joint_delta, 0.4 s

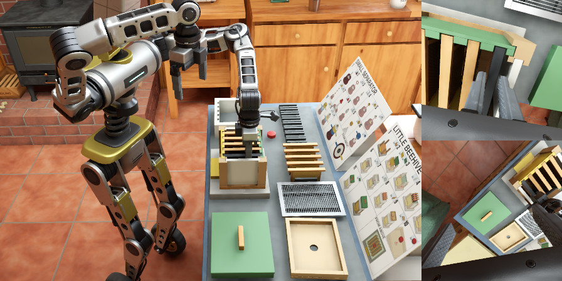R joints 150 18 -119 80 -35 98 -130, 394 -90 1307, 0 0 -100, 0 100 0, 110. L joints 103 19 -113 83 -75 73 89, 492 76 986, 0 0 -100, 50 -86 0, 18. Torso joints 463. Base. Camera 963 -895 1877, -42 67 -61, 86 51 -4

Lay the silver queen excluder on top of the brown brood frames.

L574621504671504525543500 B500500500
